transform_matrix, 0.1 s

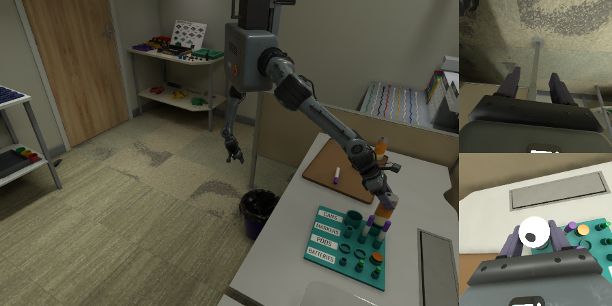R 298 -769 896, 49 -50 -71, -72 -70 0, 53. L 69 224 441, 42 28 -87, -56 83 0, 60. Base. Camera -517 -1295 1581, 27 79 -56, 96 -29 4
right matrix: 0.494 -0.716 0.494 0.298 -0.507 -0.698 -0.505 -0.769 0.707 -0.001 -0.708 0.896; gripper: 0.053
left matrix: -0.720 -0.556 0.417 0.069 -0.482 0.831 0.276 0.224 -0.500 -0.002 -0.866 0.441; gripper: 0.060
base: 0.000 0.000 0.000

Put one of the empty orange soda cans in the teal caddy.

right matrix: 0.491 -0.719 0.492 0.295 -0.509 -0.695 -0.507 -0.767 0.706 -0.001 -0.708 0.891; gripper: 0.050
left matrix: -0.719 -0.556 0.417 0.069 -0.482 0.831 0.277 0.224 -0.500 -0.002 -0.866 0.441
